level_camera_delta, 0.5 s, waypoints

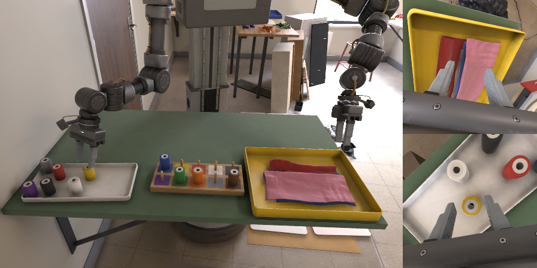R -380 581 699, -18 93 -33, -88 0 48, 47. L 493 526 759, -8 90 -44, -4 -44 -90, 50. Base. Camera 664, 1 55 83, 100 -1 0

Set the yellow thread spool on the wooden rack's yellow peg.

R500541498 B500500500
